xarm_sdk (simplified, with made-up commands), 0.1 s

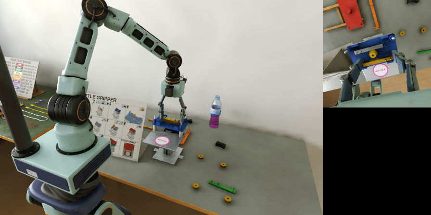R 389 -246 223, 1 1 -100, -2 -100 -1, 91. Base. Camera -457 -562 743, 81 35 -46, 40 -92 0
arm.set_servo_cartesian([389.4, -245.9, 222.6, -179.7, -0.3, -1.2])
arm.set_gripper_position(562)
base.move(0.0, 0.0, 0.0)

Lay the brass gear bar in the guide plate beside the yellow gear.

arm.set_servo_cartesian([387.4, -245.5, 220.6, -180.2, -0.2, -1.2])
arm.set_gripper_position(495)
base.move(0.0, -0.1, 0.0)
